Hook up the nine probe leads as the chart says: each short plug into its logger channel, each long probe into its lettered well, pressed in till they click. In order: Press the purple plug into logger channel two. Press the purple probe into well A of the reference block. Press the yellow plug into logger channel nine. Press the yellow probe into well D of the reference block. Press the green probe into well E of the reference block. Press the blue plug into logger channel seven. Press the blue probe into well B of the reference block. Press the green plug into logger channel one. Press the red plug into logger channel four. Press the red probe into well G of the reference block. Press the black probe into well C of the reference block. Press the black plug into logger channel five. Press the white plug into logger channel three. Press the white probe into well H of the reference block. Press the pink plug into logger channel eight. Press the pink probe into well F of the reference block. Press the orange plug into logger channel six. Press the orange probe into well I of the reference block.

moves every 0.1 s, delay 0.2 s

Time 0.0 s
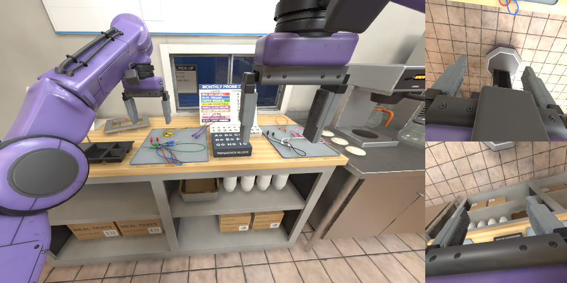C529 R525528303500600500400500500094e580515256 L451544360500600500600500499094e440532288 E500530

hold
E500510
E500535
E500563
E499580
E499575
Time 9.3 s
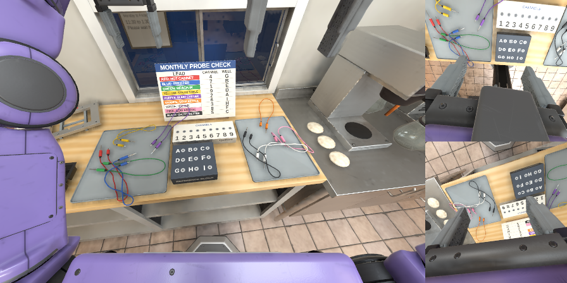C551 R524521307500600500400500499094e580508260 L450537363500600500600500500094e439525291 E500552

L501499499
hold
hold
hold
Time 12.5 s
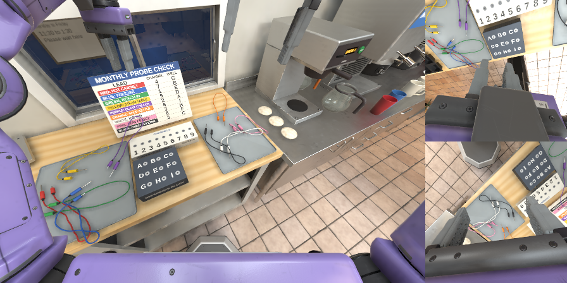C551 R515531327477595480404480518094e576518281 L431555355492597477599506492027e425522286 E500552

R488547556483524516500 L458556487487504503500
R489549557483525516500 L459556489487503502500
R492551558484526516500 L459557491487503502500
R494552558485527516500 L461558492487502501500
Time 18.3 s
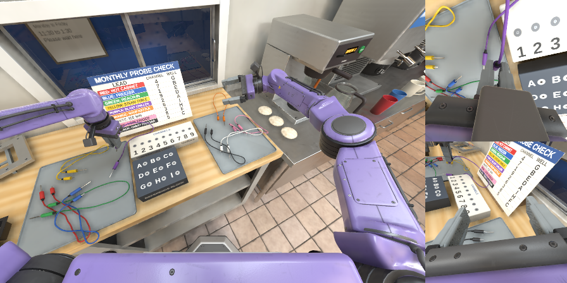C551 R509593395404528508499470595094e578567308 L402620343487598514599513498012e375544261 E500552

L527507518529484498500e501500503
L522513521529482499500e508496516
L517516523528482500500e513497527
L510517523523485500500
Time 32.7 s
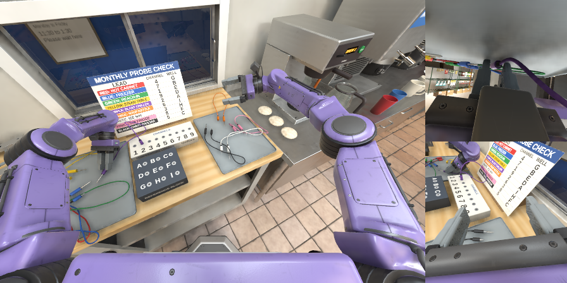C551 R509593395404528508499470595094e578567309 L379646327498560420600500498021e399572300 E500552

hold
hold
hold
hold
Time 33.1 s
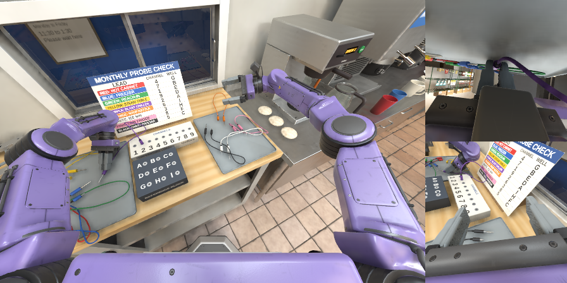C551 R509593395404528508499470595094e578567308 L379645327498560420600500497012e400572300 E500552

hold
L500497500
L499490500
L498473497501500503500e491474492
L498457493503500508500e486456484
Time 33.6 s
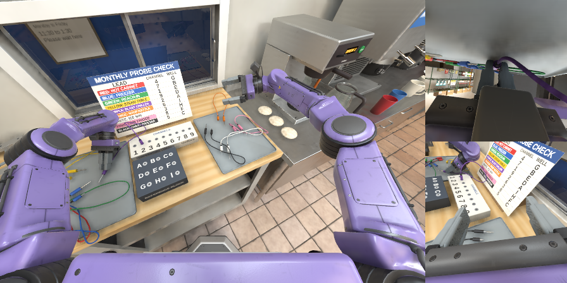C551 R509593395404528508499470595094e578567308 L379644327498560420600500497012e399570299 E500552

L503445486507499516500e482437472
L511442481512497524500e484429462
L522448481518494527500
L531456484522491527500
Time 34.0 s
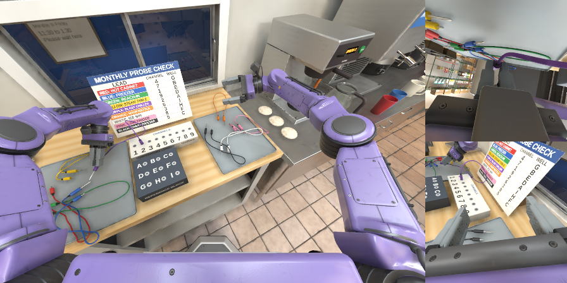C551 R509593395404528508499470595094e578567308 L381625322485567427598522500012e394551291 E500552

L537466488525488524500
L541472492527486522500e508455464
L544478496528485520500e511462468
L545481499529484518500e516465473
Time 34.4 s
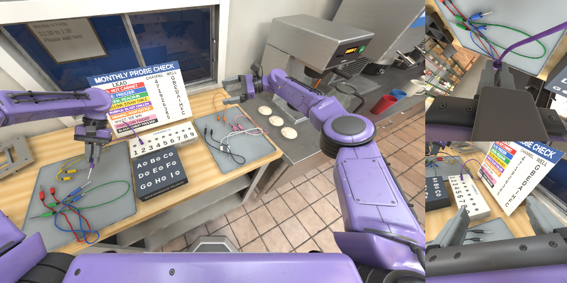C551 R509593395404528508499470595094e578567308 L392614318473579445587544521012e394531276 E500552

L545486501530484516500e521468477
L545489503531484515500e526470481
L544494506531484513500e530473485
L542497508532484512500e535475489
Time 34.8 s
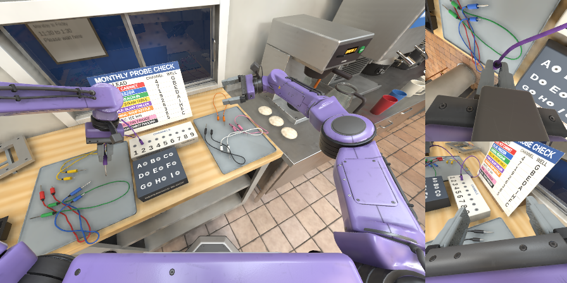C551 R509593395404528508499470595094e578567308 L408609319463588470570548553012e401519268 E500552

L539502510532484511500e540478493
L535507512532485510500e545481497
L530513515532485509500e551486503
L524519517531487508500e556491508
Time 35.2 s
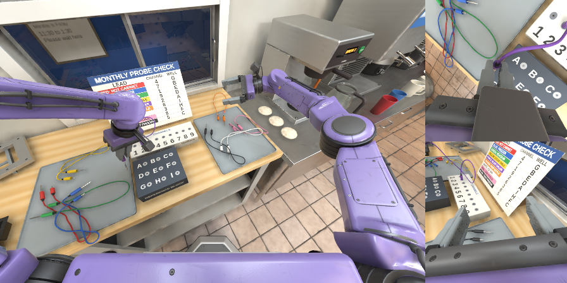C551 R509593395404528508499470595094e578567308 L422609322453588496550530581012e415511265 E500552

L515521516526489506500e550496511
L507519514520493504500e539501511
L501514509512496502500
L498509505
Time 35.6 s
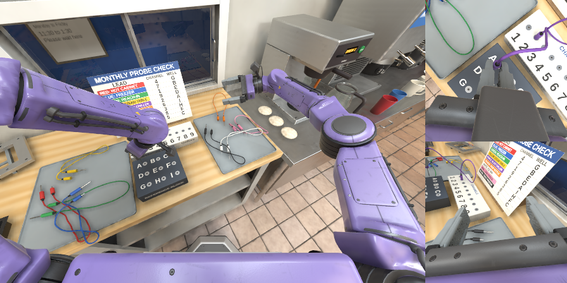C551 R509593395404528508499470595094e578567308 L429616327444581517535505594012e433508269 E500552

L498504502
hold
hold
hold
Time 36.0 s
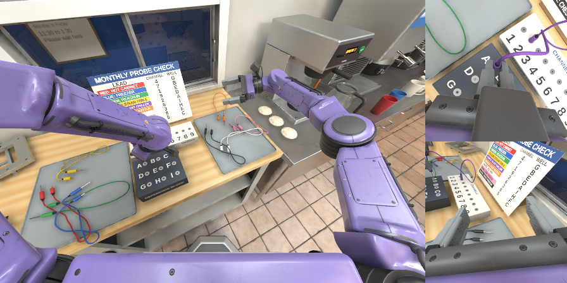C551 R509593395404528508499470595094e578567308 L429618329443580520534500594012e436509270 E500552

L499502500
L498503499
L497505499
L497505499
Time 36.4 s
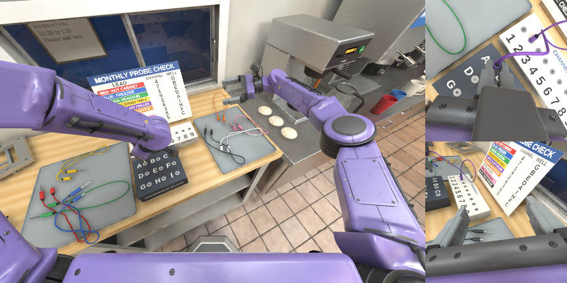C551 R509593395404528508499470595094e578567308 L428619329443580520534500594012e436509271 E500552

L498506499
L499506500
L500507500
L500507500
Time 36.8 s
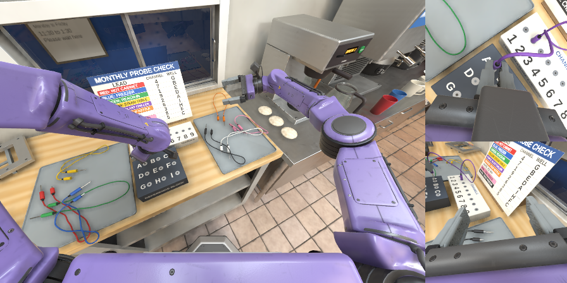C551 R509593395404528508499470595094e578567308 L427621329443580520534500594012e437510272 E500552

hold
hold
hold
hold
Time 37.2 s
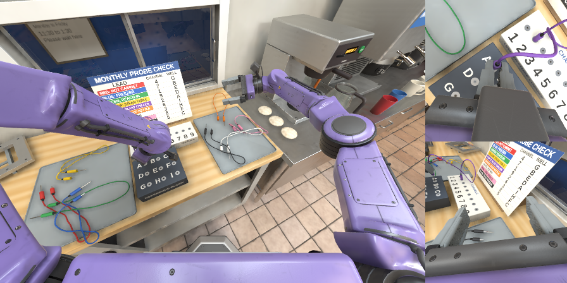C551 R509593395404528508499470595094e578567308 L427623329443580520534500594012e438511273 E500552

L500508500
L500517500e506508513
L500523500e509511518
L500525500500500500500e509512518
L499523500e507511515
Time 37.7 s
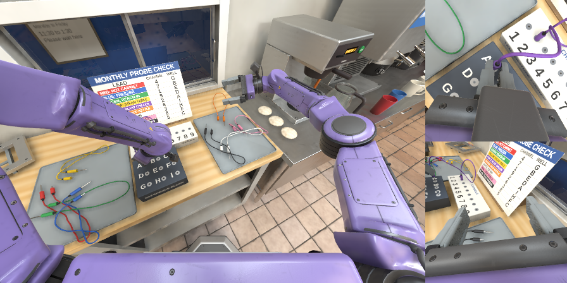C550 R509593395404528508499470595094e578568309 L427627329442579521534500594012e439513277 E500552

L498521501e503510512
L498514501
hold
L499510501
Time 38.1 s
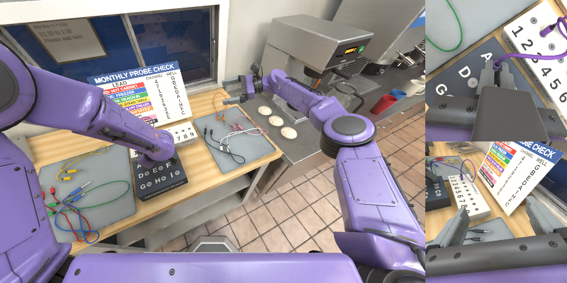C550 R509593395404528508499470595094e578567309 L427631329441578521534500594012e442515280 E500552

hold
L499507501
L499503501499500497510
L499502501499500497509
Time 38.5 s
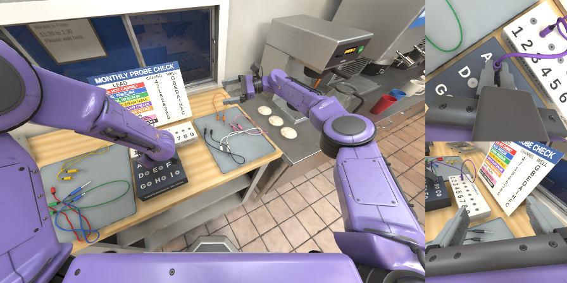C550 R509593395404528508499470595094e578567309 L427631329441578521534500594012e443515281 E500552

L498498501
hold
L501497498500500500500
hold
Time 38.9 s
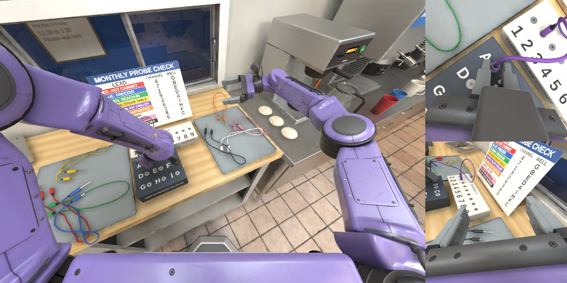C551 R509593395404528508499470595094e578567308 L427631329443580520534500594021e442514279 E500552

hold
hold
hold
hold
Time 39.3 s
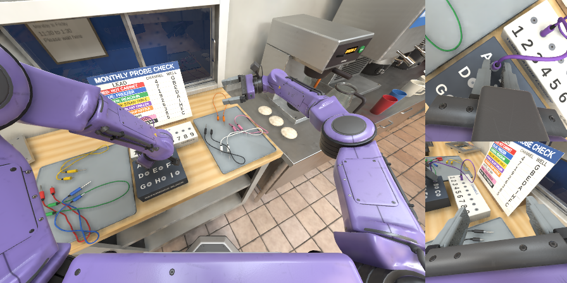C551 R509593395404528508499470595094e578567308 L428631329443579520534500594021e442514279 E500552

hold
hold
L502496499
L506492498
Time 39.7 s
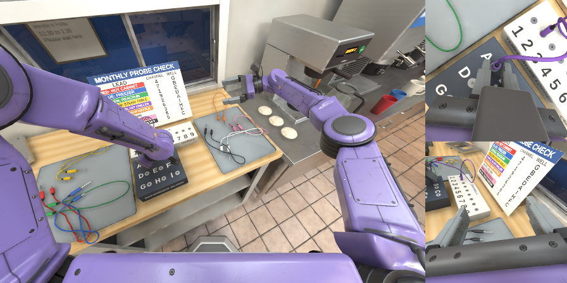C551 R509593395404528508499470595094e578567309 L428631329443579520534500594021e442514279 E500552

L512484496
L516477493499500499506e494489484
L515474492496499495500e477489483
L510475492491497490500
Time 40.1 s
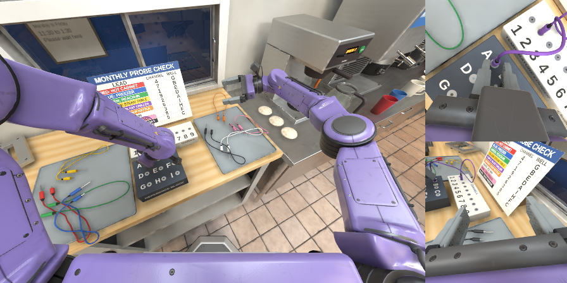C551 R509593395404528508499470595094e578567308 L431626327443580520534500594027e441512275 E500552

L498479492486495484500
L487482491483494480500
L476485490482492477500
L468487490481491477500e430518486
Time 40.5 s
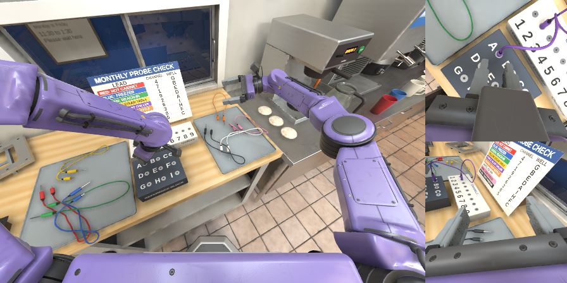C551 R509593395404528508499470595094e578567308 L432618324456590506530508595027e424510269 E500552

L461489489482489477500e435523486
L454491489482487478500e442526486
L447493490484485478500e450527485
L440495490484484478500e457528487
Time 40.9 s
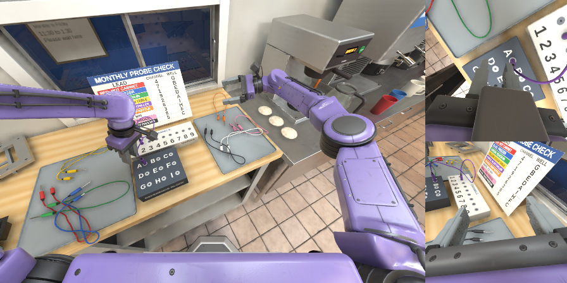C551 R509593395404528508499470595094e578567308 L419613321484597482522521595027e400517264 E500552

L434498490486483479500e462529489
L431500491488482480500e467530493
L429503492491481482500e471531496
L428506493493481483500e475532499
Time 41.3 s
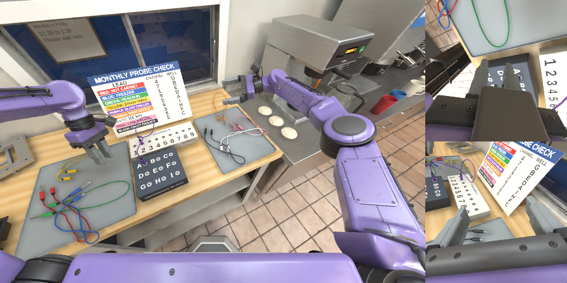C551 R509593395404528508499470595094e578567308 L397611318516593466510533594027e386527259 E500552

L428510494497481484500e477534502
L428514496500482485500e478539503
L429519497505482485500e478544504
L431523499510482485500e479549505
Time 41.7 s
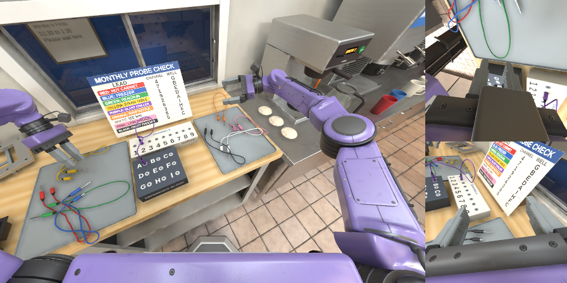C551 R509593395404528508499470595094e578567308 L372614316543585469496536593027e377539259 E500552

L437528501516484486500e481552504
L445531502520486487500
L458530502522490489500
L471526502522493491500
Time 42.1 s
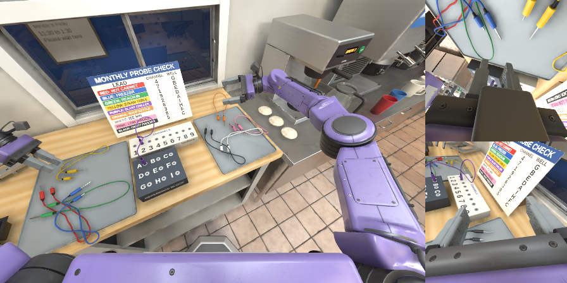C551 R509593395404528508499470595094e578567308 L348624317564576496482520596027e371557261 E500552

L483520502518496494500
L491514501512498497500
L496507501506499499500
L499503501503499500500
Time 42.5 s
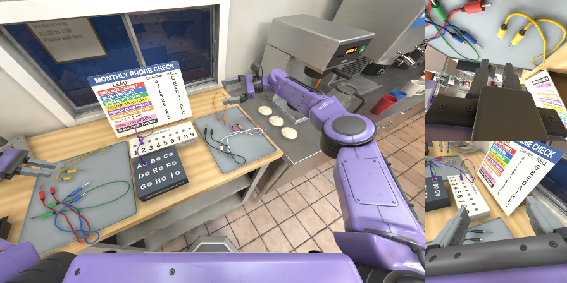C551 R509593395404528508499470595094e578567308 L342630317570570514479502598027e369568261 E500552

hold
hold
hold
B500500499
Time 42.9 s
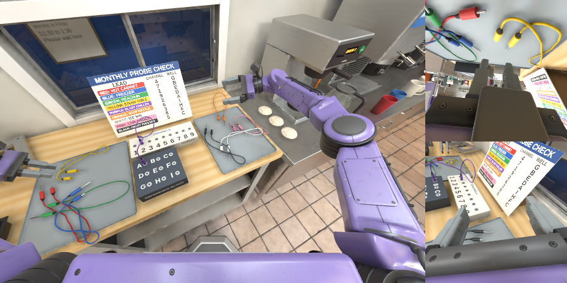C551 R509593395404528508499470595094e578567308 L342631317570570516478500598027e369569261 E500552

B500500489
B500500472
R503500500 L502499501 B500500456
B500500453
B500500461
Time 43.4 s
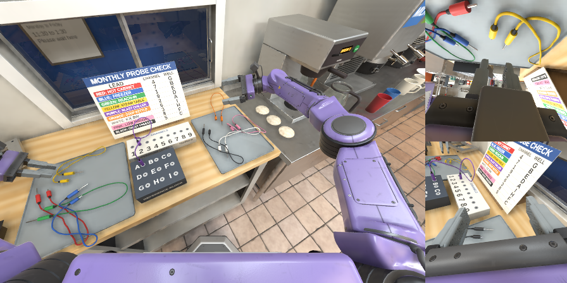C551 R509593395404528508499470595094e581567307 L342631317570570516478500597027e370569263 E500552

B500500480
hold
R494499498 L496502497
hold
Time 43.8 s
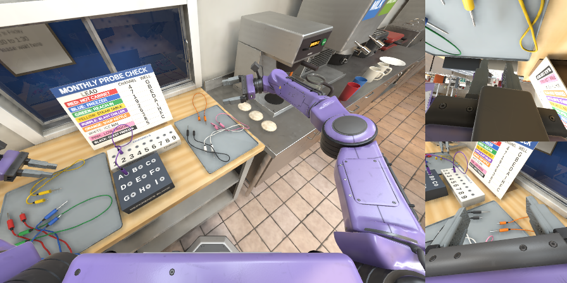C551 R509593395404528508499470595094e577567308 L342631317569570516478500598027e367568260 E500552

hold
hold
hold
hold
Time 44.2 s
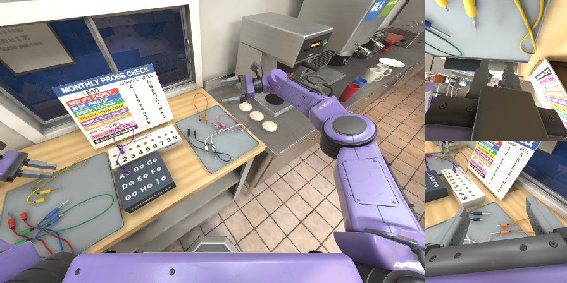C551 R509593395404528508499470595094e578567308 L342631317570570516478500598027e369568261 E500552

hold
R495497500498501499500 L499495499503500499500
R490495499496503498500 L499490500506500498500
R477499495493506498500 L499484499514500495500
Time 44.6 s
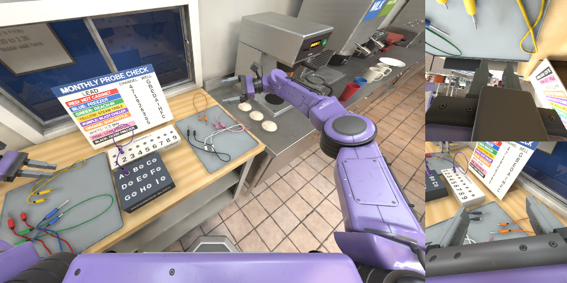C551 R509593395404528508499470595094e578567308 L342631317570570516478500598027e369568260 E500552

R465506490491509498500 L497481498521499493500
R460510486492509499500 L495479495526499491500
R462508484495508500500 L493478492528498490500
R473505487498506501500 L491477486528498490500
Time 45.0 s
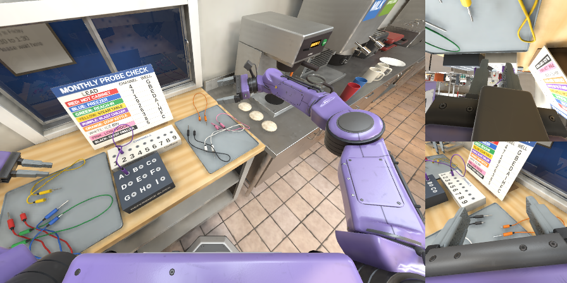C551 R500593393406531513506479597094e579562307 L341625317573562529477483596027e366570252 E500552

R483502491500504501500 L489479480526498491500
R493500495 L486489470514497496500
L482502462499496501500
L482513462486496506500
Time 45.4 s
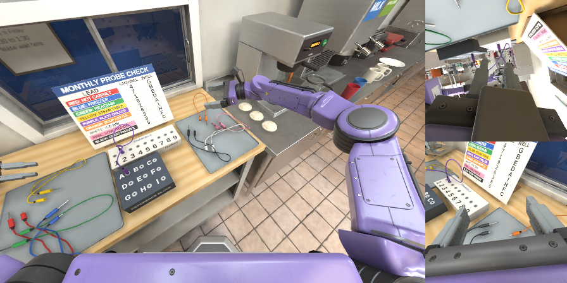C551 R491595389407531518513481597094e581559306 L338618312578540548471456585027e365580242 E500552

L486519469477497509500
L492522478473498511500
L494523483472498512500
L496521487474499511500
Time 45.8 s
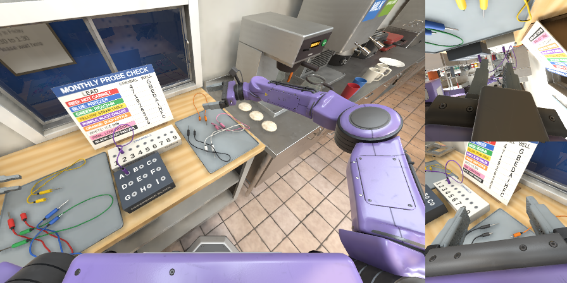C551 R490595388407531519513481597094e581559306 L332622300573553543470468590027e365583236 E500552

L496519490477499510500
L498514494483500507500
L498509497488500505500
L499504499
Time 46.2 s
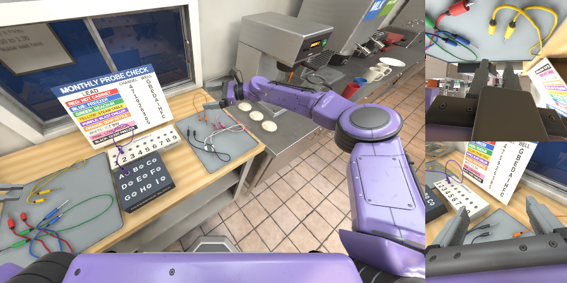C551 R490595388407531519513481597094e581559306 L330630295564573525471493595027e365582236 E500552

R500500500
hold
hold
L502509499
